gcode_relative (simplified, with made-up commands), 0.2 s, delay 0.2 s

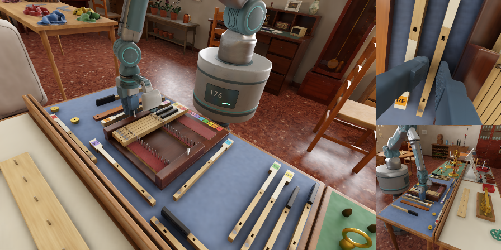R 413 -288 748, 0 0 -100, 32 95 0, 17. Base. Camera 920 119 1196, -76 -25 -60, -39 92 10

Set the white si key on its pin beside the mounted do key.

G91 G1 X-0.2 Y-0.8 Z-4.0
